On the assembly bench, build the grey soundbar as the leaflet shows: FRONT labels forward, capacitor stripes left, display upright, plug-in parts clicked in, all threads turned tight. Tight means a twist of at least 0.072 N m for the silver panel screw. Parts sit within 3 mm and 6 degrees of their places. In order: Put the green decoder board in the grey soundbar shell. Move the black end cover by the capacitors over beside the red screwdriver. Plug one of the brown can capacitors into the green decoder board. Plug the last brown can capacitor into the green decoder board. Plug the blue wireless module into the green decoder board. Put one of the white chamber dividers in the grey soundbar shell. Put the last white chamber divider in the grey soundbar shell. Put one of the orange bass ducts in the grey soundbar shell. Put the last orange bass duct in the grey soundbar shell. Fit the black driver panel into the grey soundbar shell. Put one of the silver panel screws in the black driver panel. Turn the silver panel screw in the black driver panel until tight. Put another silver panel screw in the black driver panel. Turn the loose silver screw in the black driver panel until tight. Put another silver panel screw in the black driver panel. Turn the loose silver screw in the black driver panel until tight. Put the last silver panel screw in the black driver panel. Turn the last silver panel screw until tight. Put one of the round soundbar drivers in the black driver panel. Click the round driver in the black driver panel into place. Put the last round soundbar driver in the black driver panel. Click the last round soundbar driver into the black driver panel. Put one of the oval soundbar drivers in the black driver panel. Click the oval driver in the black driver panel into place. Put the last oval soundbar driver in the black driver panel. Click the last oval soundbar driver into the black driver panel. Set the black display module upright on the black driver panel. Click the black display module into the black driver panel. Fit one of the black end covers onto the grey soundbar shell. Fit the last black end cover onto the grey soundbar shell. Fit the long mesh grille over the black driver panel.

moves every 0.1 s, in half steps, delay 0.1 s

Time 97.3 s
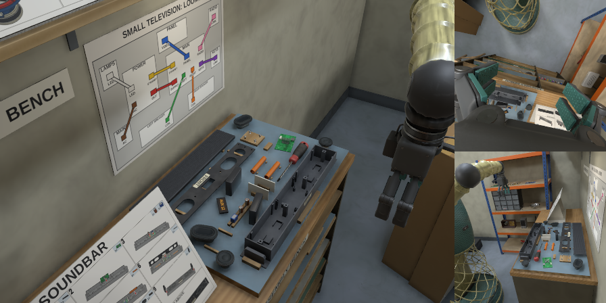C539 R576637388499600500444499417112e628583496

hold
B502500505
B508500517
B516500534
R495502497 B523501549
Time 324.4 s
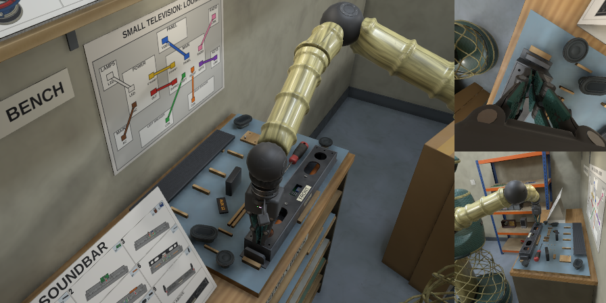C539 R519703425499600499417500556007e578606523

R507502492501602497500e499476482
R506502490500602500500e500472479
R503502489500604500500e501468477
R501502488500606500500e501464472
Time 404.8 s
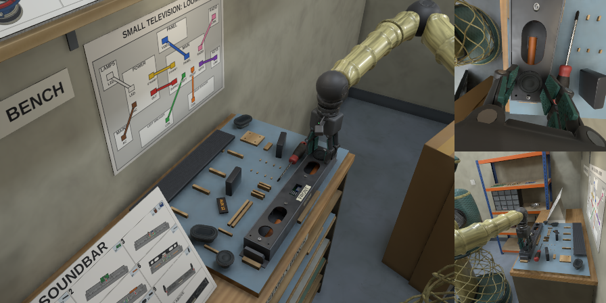C539 R572703505500600500430500571050e661628584

hold
hold
R499496498
R499492498500500500490
hold
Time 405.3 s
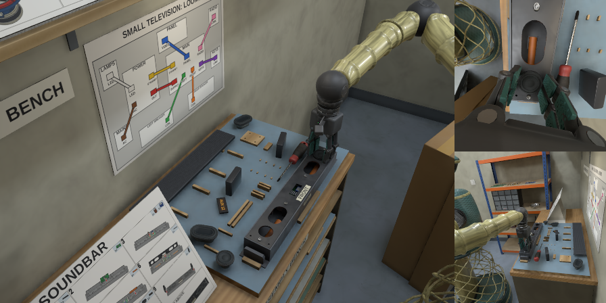C539 R572702505500600500430500571045e661628584

hold
hold
hold
hold
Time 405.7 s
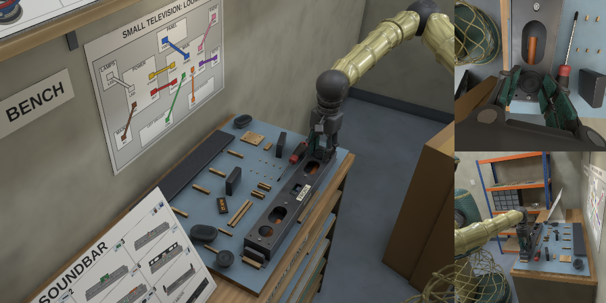C539 R572702505500600500430500571045e661628584

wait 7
R501500497
R501502497
R502502499
hold
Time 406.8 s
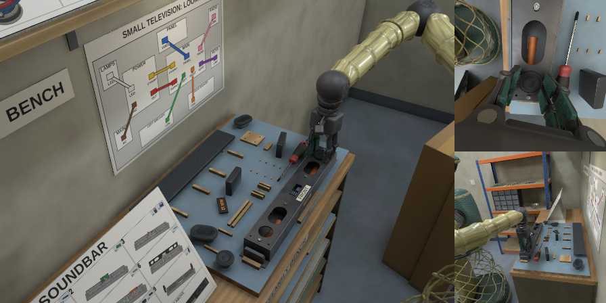C539 R572703505499600500430500571045e661628584

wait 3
R499498498500500500510
R499500498500500500508
hold
hold
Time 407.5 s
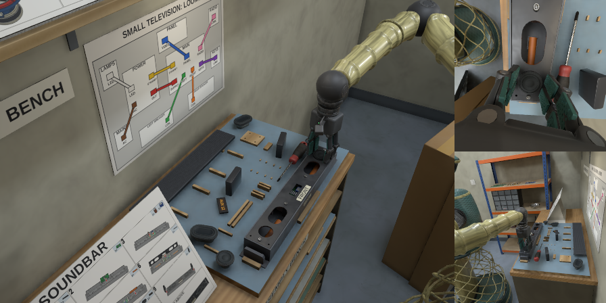C539 R572703505499600499430500571053e661628584

R498488496
R495470491
R479466475500498500500e467482490
R462480450500496500500
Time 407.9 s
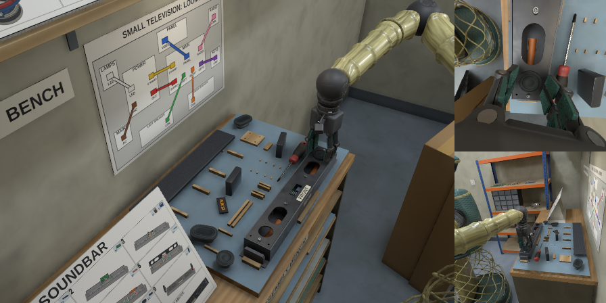C539 R571699504499600499430500571053e658626584

R445496432501496497503
R436500423500496500500
R434500420500494500505
R436502419500494500500
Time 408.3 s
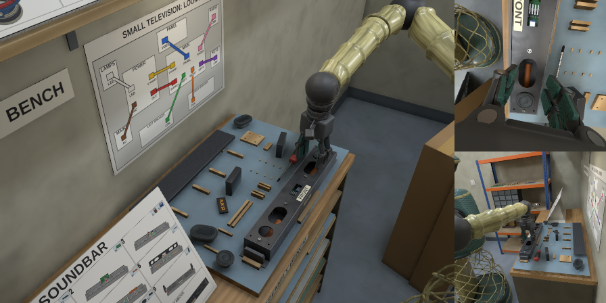C539 R559697490500600500428500569058e636617575

R436502419498494501500e398482446
R434504420498494501500
R435502422499494503500
R434502420499494503500
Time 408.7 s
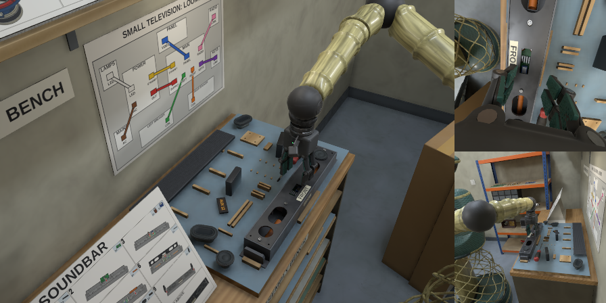C539 R545698473501600500424501565058e614612563

R433502418499494503504
R434502420
R435502422500496500505e423502433
R435502422498494501500
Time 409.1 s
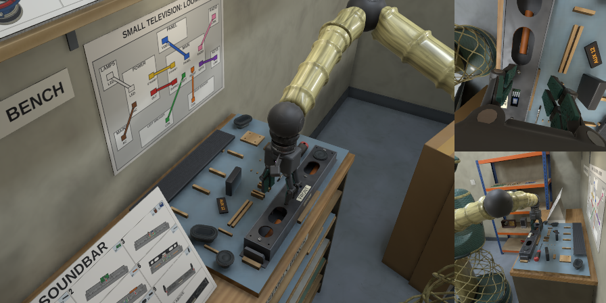C539 R530699455500600500422500563063e596610547

R434504420498494501500
R434502420499494503500
R434502420499494503503
R434502420499494503500
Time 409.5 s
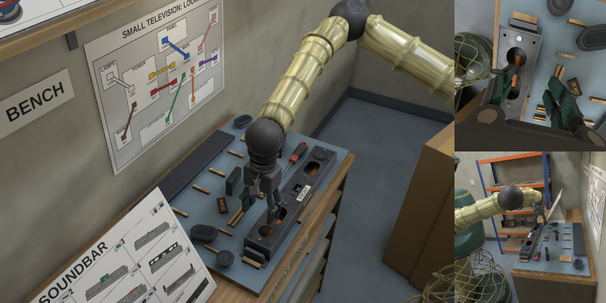C539 R516699438500600500419501559066e581611531

R435502422501494502500
R435502422501494502500
R441504429
R451506443498496501500
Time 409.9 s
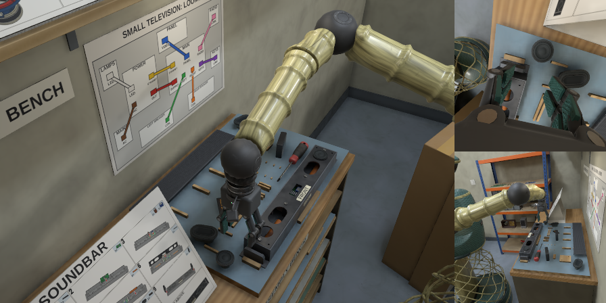C539 R501700419501600500417500556067e569613513

R467508464498496501503
R483514482
R493512495499500503500
R498506501
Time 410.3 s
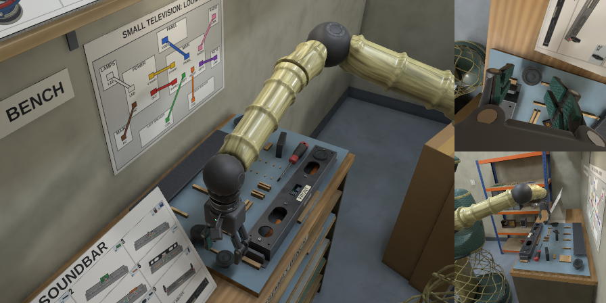C539 R496702414501600500416501554070e566616507

hold
R500500500
hold
R500500500
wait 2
R500500500
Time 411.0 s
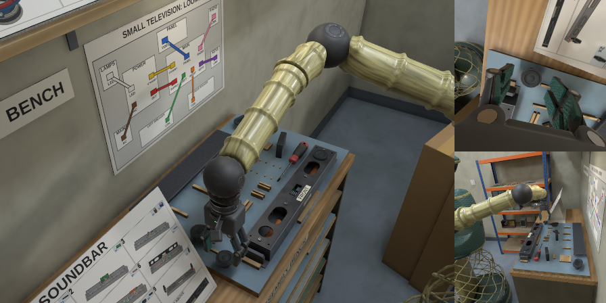C539 R496703414500600499416500554070e566616507

R500508500500500500490
R499520503
R497528504500500500487
R496526502
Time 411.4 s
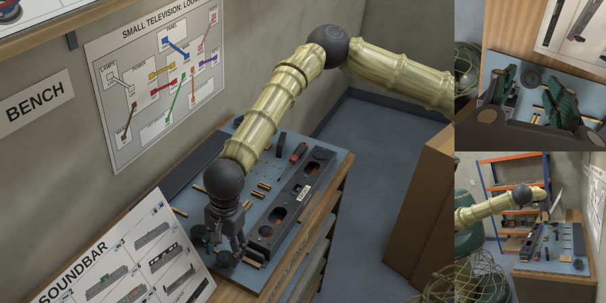C539 R496706414500600499416500554057e565618507

R500522500
R500516500
R500510500
hold
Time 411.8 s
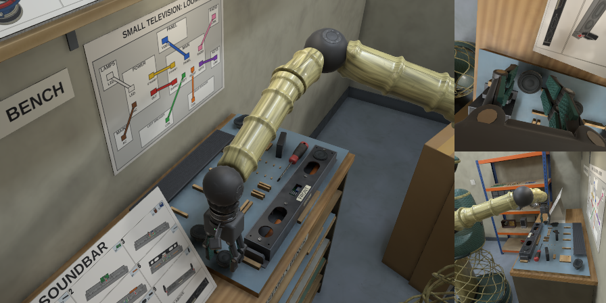C539 R495710414500600499416500554057e565620507

hold
R502498499500500500480
hold
R500500500
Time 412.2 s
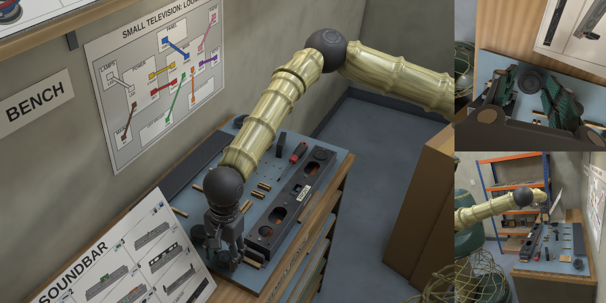C539 R496710414500600499416500554045e565620507

hold
hold
hold
R500478500e502496504
R500456500
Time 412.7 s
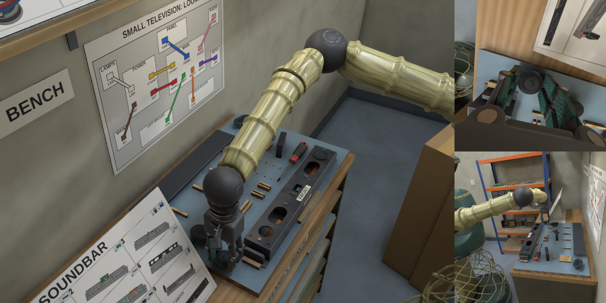C539 R496710414500600499416500554045e565619508

R507442505
R519442510
R546454525
R569466540
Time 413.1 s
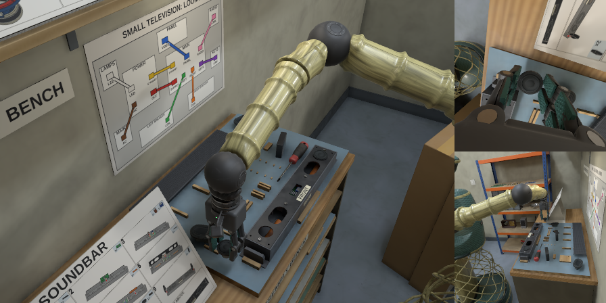C539 R500697417500600499416500554045e569613512

R586474549500502500500
R586480549
R576488543
R558494532
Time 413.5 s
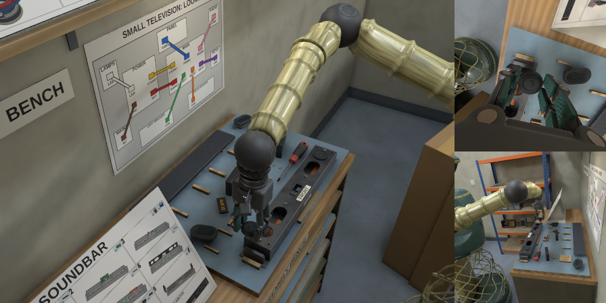C539 R517693427498600499416499555045e579607527

R536506519
R514514508
R503512501
R502506499
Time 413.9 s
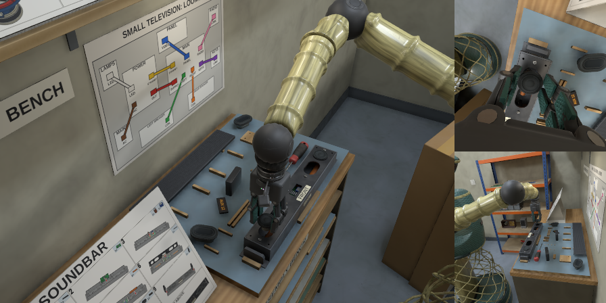C539 R522695430500600499416500555045e582607530

hold
hold
hold
R500516500
